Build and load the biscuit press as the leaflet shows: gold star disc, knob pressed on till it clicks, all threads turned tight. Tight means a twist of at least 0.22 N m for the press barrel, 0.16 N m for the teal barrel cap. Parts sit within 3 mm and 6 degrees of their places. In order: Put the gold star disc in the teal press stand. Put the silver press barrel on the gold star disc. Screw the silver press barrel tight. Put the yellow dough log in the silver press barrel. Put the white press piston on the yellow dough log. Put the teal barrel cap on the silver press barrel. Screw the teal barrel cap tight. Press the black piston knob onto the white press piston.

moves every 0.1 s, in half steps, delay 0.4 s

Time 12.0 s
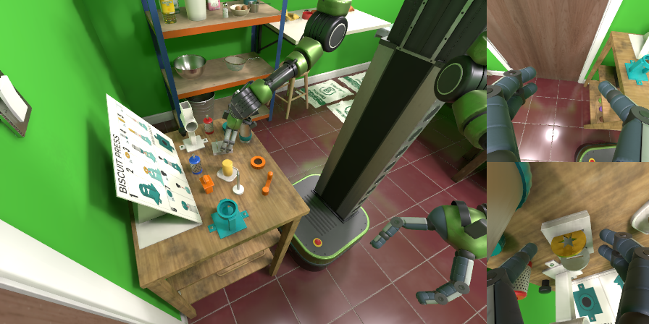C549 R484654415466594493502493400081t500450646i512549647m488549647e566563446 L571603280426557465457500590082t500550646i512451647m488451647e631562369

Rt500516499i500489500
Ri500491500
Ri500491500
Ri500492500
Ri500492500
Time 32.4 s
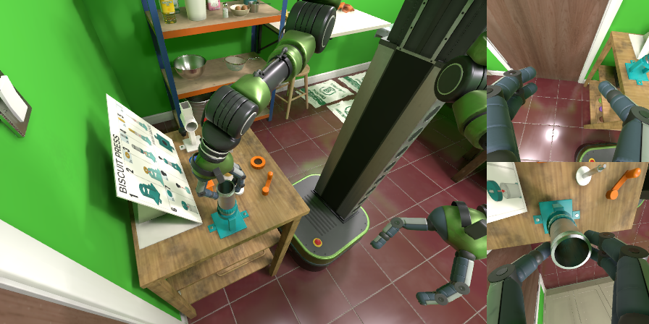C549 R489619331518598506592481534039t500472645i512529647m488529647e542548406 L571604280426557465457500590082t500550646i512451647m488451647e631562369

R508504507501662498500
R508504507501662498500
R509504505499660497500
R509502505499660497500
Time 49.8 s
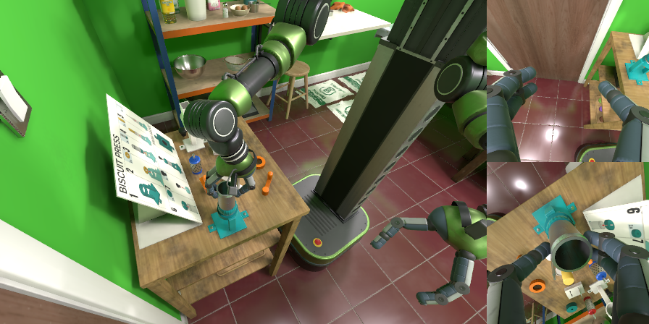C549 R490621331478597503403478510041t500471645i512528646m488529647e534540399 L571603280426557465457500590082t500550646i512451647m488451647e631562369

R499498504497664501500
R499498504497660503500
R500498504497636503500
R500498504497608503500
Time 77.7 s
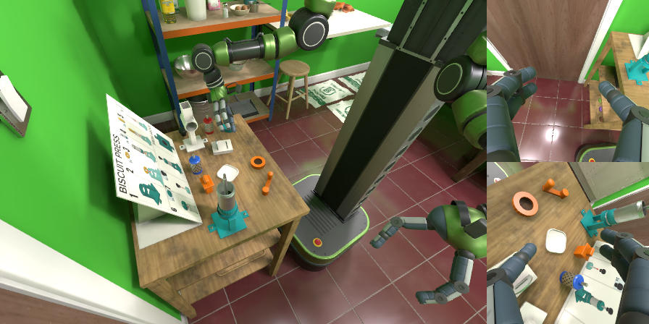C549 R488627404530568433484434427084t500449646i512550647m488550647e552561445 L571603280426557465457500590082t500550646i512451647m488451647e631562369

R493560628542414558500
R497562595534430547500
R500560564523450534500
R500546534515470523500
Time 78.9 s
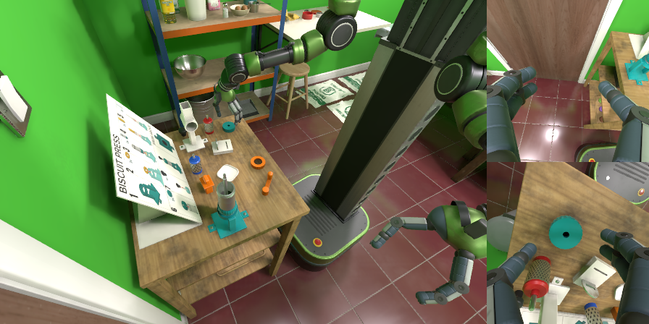C549 R485648445508600494581490442084t500449646i512550647m488550647e576563450 L571603280426557465457500590082t500550646i512451647m488451647e631563369

R501532503498500499500
R499544502i500495500m500496500
R499546502t500504500i500495500m500496500
R500540500t500504500i500495500m500495500
R502534501t500504500i500495500
R502524501500500500500t500504500i500495500m500495500
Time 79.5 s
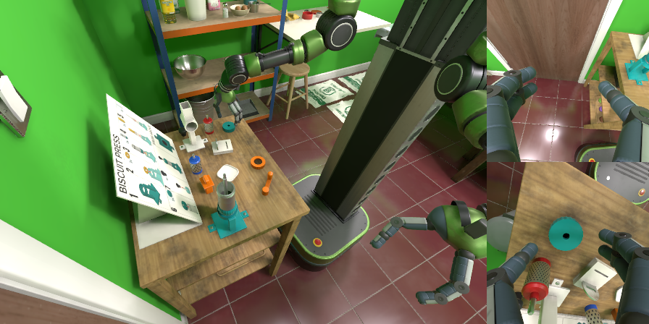C549 R485650445508600494581490442078t500452646i512547647m488548647e575563450 L571603280426557465457500590082t500550646i512451647m488451647e631563369

R502516501t500505500i500495500m500495500
Ri500495500m500495500
Rt500505500i500495500m500495500
Rt500505500i500495500m500495500
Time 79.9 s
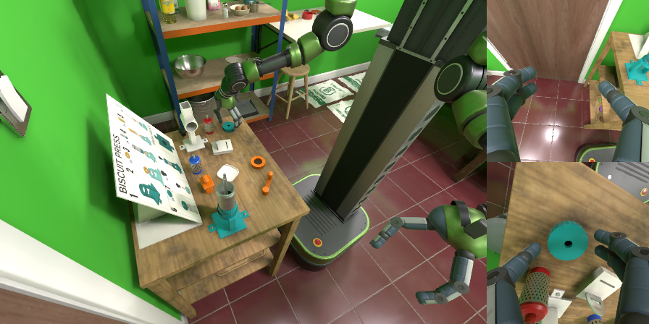C549 R485657445508599494581489442069t500456646i512541647m488543647e572563450 L571603280426557465457500590082t500550646i512451647m488451647e631563369

Rt500505500i500495500m500495500
Rt500505500i500495500m500495500
Rt500500499i500499500m500495500
Rt500503499i500498499m500498499
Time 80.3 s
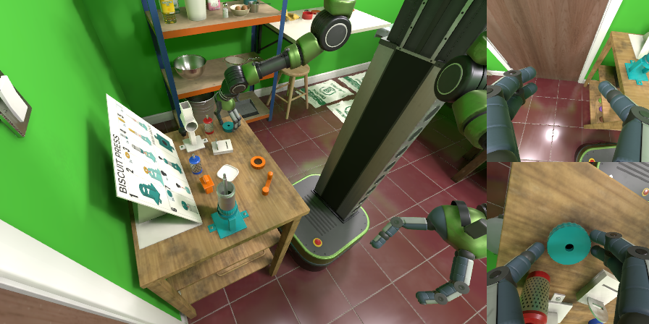C549 R485659445508599494581490442060t500460646i512536647m488538647e571563449 L571603280426557465457500590082t500550646i512451647m488451647e631562369

Rt500508499i500494499m500495499
R502496501t500514498i500491498m500492498
R501476498t500515497i500490498m500490498
R503450493i500489498m500489498
R504420472
R508400445500498500500
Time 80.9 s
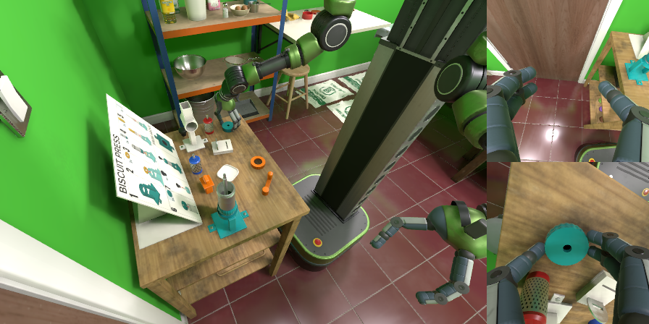C549 R485659445508599494581490442052t500463645i512532646m488533647e571563449 L571603280426557465457500590082t500550646i512451647m488451647e631563369

R509388414500490500500
R510384388500478500500
R514386371501464498500
R515388363499452497500
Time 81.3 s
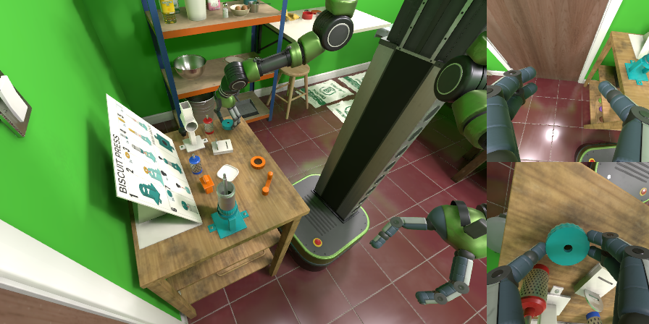C549 R485653444508599494581489442050t500465645i512532646m488533646e574563450 L571603280426557465457500590082t500550646i512451647m488451647e631563369

R514390358499444497500
R515390356498442499500
R516394354498440499500
R515396352498440499500
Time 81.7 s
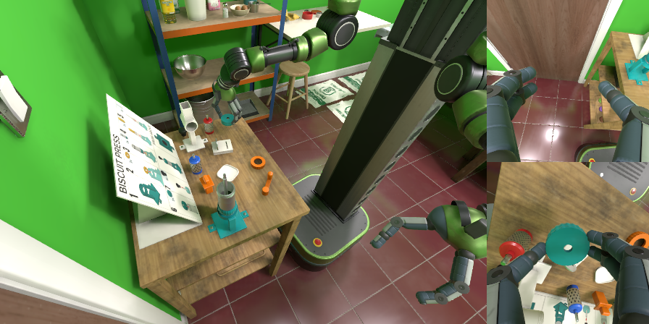C549 R486636429508600495586490449050t500465645i512532646m488533646e576563451 L571603280426557465457500590082t500550646i512451647m488451647e631563369

R517404346498440499500
R516410342498440499500
R518420338498440499500
R518428336498440499500
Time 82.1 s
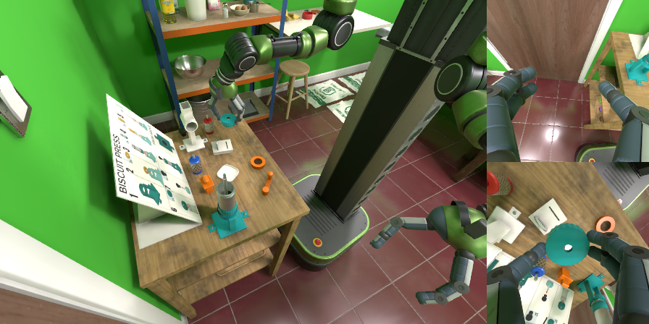C549 R488619406510599498597490477050t500465645i512532646m488533646e572563450 L571603280426557465457500590082t500550646i512451647m488451647e631563369

R518440332498440499500
R519448330498440499500
R517452327500440500500
R519456328498440499500
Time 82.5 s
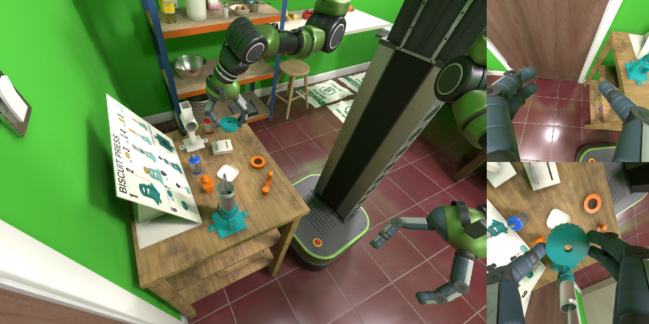C549 R490605382510599501599490509050t500465645i512532646m488533646e563563442 L571603280426557465457500590082t500550646i512451647m488451647e631563369

R518462336498444499500
R517474352498450499500
R513496385498462499500
R508516420498472499500
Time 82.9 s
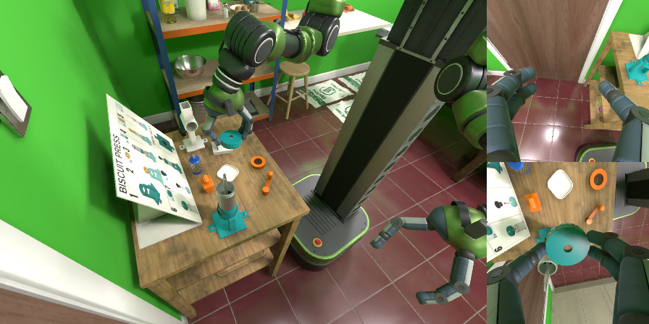C549 R493596356510599505591489540050t500465645i512532646m488533646e554559427 L571603280426557465457500590082t500550646i512451647m488451647e631562369

R505522457
R503514482497492501500
hold
hold
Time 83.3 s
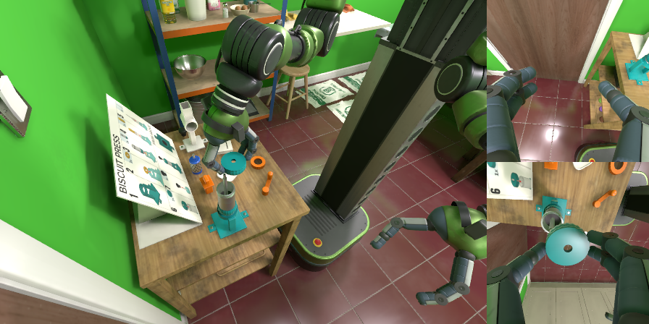C549 R495592331508599508576489564050t500465645i512532646m488533646e547552411 L571603280426557465457500590082t500550646i512451647m488451647e631562369

hold
hold
R491500512
R482500521
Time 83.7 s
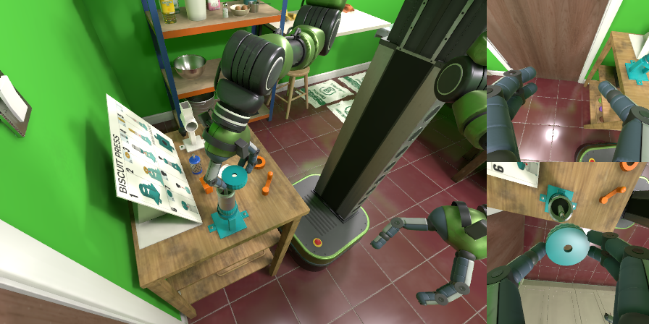C549 R495595325508599508571489569050t500465645i512532646m488533646e547550408 L571603280426557465457500590082t500550646i512451647m488451647e631562369

R474500529
R471500532
R474504529
R478512524
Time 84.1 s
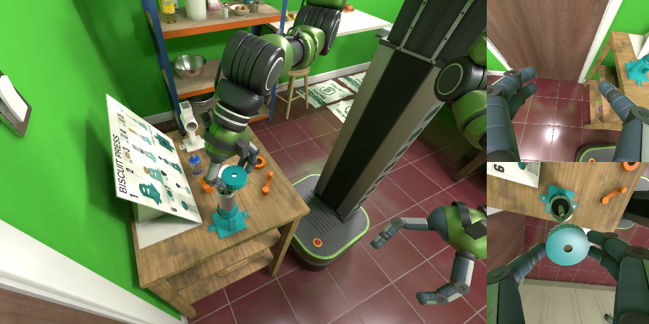C549 R495595326507599507571490569050t500465645i512532646m488533646e547550408 L571603280426557465457500590082t500550646i512451647m488451647e631562369

R487524517
R494532511
R498536506
R500532504
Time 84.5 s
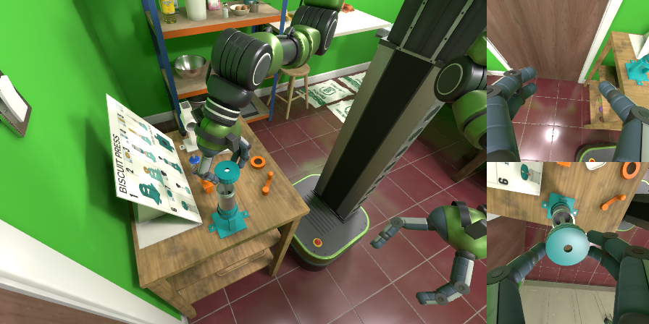C549 R491596330508599507571490569050t500465645i512532646m488533646e546551410 L571603280426557465457500590082t500550646i512451647m488451647e631562369

R501522503
hold
hold
hold
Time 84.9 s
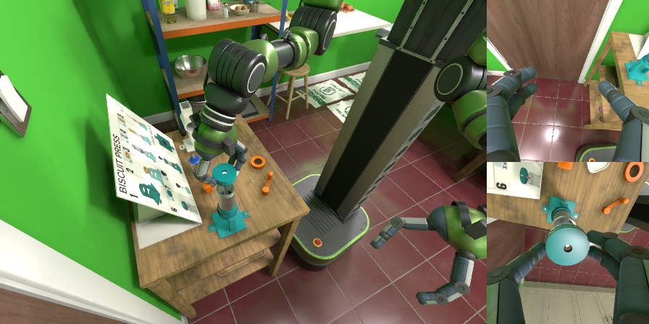C549 R489601331508599507571489569050t500465645i512532646m488533646e545552411 L571603280426557465457500590082t500550646i512451647m488451647e631562369

R501498503
hold
hold
hold
R501500503
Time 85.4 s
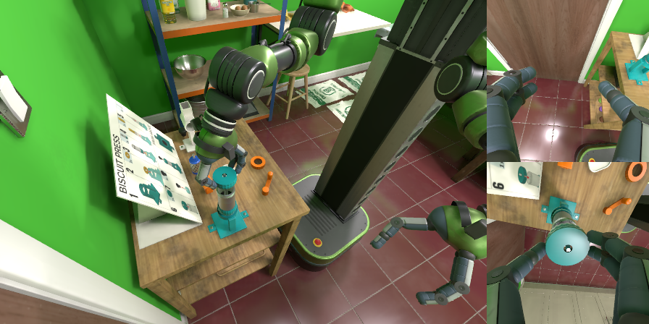C549 R489603331508599507571490569050t500465645i512532646m488533646e545552411 L571603280426557465457500590082t500550646i512451647m488451647e631562369

R501504503
R501508503
R501510503
R501510503
R501512503
R501512503
R501512503
R501512503
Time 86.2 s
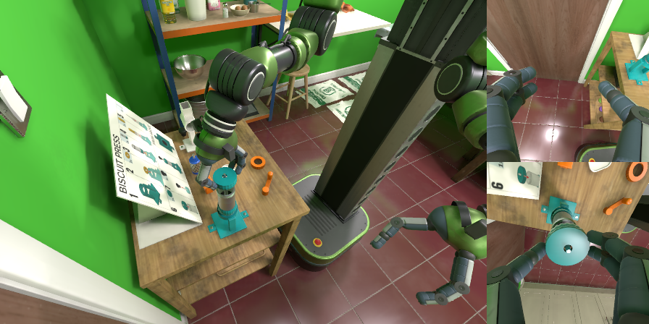C549 R489604331508599507571490569050t500465645i512532646m488533646e546552412 L571603280426557465457500590082t500550646i512451647m488451647e631562369

R501514503
R500514504
R500514504
R499514504
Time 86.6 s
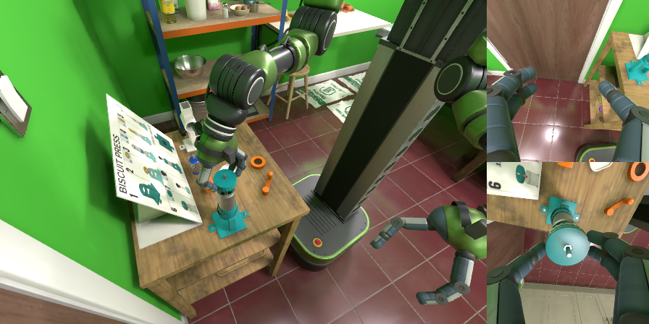C549 R489606331508599507571489569050t500465645i512532646m488533646e546552412 L571603280426557465457500590082t500550646i512451647m488451647e631562369

R499514502
R499514502
R501514503
R501514503
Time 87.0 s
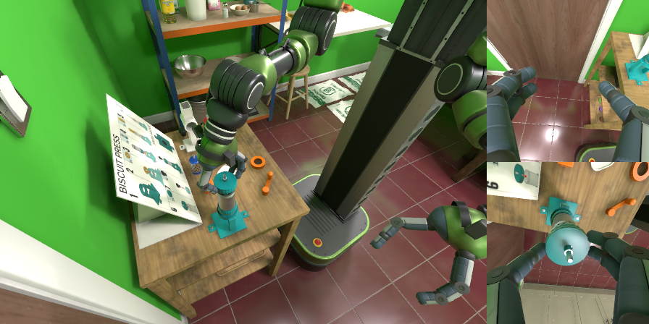C549 R489608332508599507571489569050t500465645i512532646m488533646e546552412 L571603280426557465457500590082t500550646i512451647m488451647e631562369

R501514503
R501514503
R501514503
R501512503
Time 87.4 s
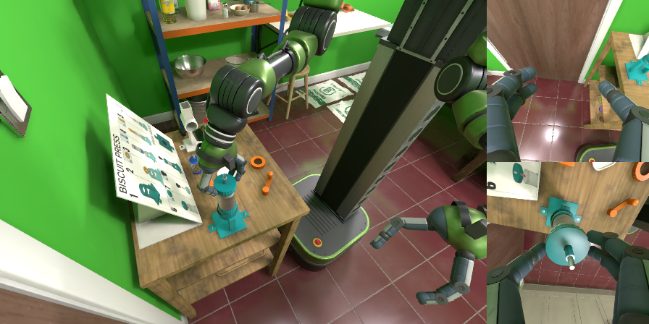C549 R489611332508599507571490569050t500465645i512532646m488533646e546552412 L571603280426557465457500590082t500550646i512451647m488451647e631562369

R501508503
hold
hold
R501498503
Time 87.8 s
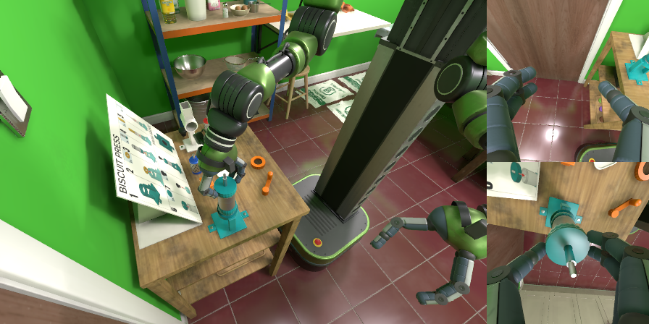C549 R489613332508599507571490569050t500465645i512532646m488533646e546552412 L571603280426557465457500590082t500550646i512451647m488451647e631562369

hold
hold
hold
hold
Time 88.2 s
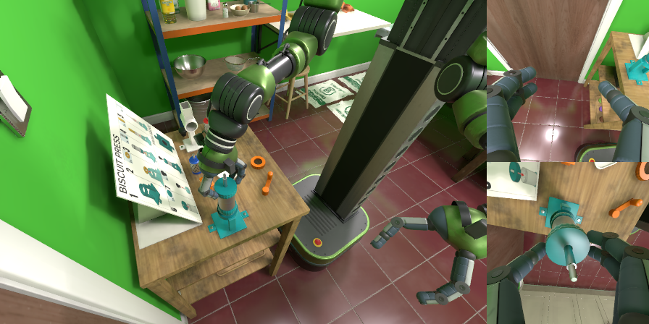C549 R489614332507599507571490569050t500465645i512532646m488533646e545552412 L571603280426557465457500590082t500550646i512451647m488451647e631562369

hold
R499498502500516500500
R497498501500538500500
R499498504500578500500
R499498504500614500500
R499498504499640502500
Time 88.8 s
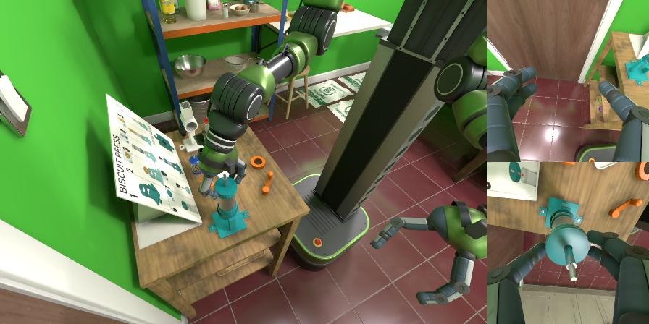C549 R489614332508599507571490569050t500465645i512532646m488533646e546552412 L571603280426557465457500590082t500550646i512451647m488451647e631562369

R499498504499654502500
R499498504501658503500
R499498504501660503500
R500498504501660503500
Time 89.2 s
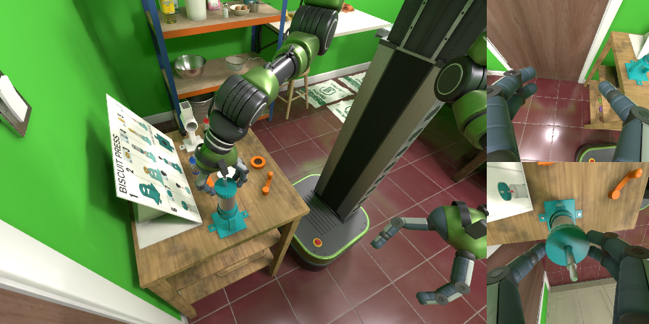C549 R489614332510599505590489543050t500465645i512532646m488533647e545551410 L571603280426557465457500590082t500550646i512451647m488451647e631562369

R500498506501660503500
R500498504502660501500
R500498504500660500500
R502498505500660500500
